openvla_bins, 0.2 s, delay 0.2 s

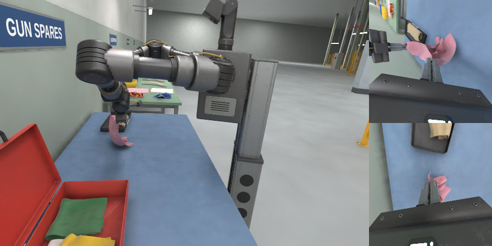R -411 -84 1312, -15 90 40, 87 -8 49, 3. L -317 -26 1128, -26 32 91, 11 95 -31, 2. Base. Camera 1351, 7 -95 -32

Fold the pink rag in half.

140 119 120 121 150 134 0 127 120 113 127 139 132 0 128 128 128
